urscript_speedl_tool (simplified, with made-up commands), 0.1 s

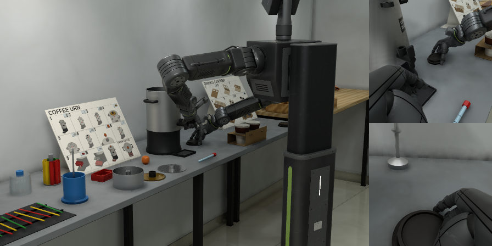R 52 631 2591, -48 84 -24, -43 1 90, 60, tips 12 -11 103, 13 89 103, 6 36 62, -8 33 55, -18 33 50. L 68 488 2241, 50 84 21, 39 0 -92, 61, tips 13 11 103, 13 -90 104, 5 -36 62, -9 -34 56, -18 -32 50. Base. Camera 641, 0 20 98, 100 0 0

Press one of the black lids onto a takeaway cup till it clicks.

right: speedl(in_tool([0.000, 0.000, 0.000, 0.00, 0.00, 0.00]), a=5)
right: rq_move(64)
right: set_thumb([0.000, 0.000, 0.000])
right: set_index([0.000, 0.000, 0.000])
right: set_middle([0.000, 0.000, 0.000])
right: set_ring([0.000, 0.000, 0.000])
right: set_little([0.000, 0.000, 0.000])
left: speedl(in_tool([0.000, 0.000, 0.000, 0.00, 0.00, 0.00]), a=5)
left: rq_move(62)
left: set_thumb([0.000, 0.000, 0.000])
left: set_index([0.000, 0.000, 0.000])
left: set_middle([0.000, 0.000, 0.000])
left: set_ring([0.000, 0.000, 0.000])
left: set_little([0.000, 0.000, 0.000])
set_base([0.000, 0.000, 0.00])
